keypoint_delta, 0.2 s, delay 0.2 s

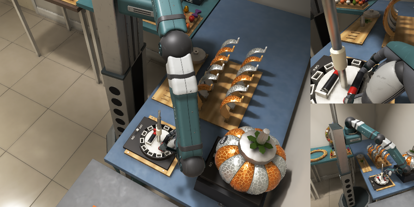R 42 927 527, -56 77 30, 49 2 87, 30, tips 16 15 124, 15 77 126, 6 45 63. Base. Camera 978, 0 79 61, 100 0 0

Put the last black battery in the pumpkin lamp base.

R500501501494499488506499510t500489500i500512500m500499505
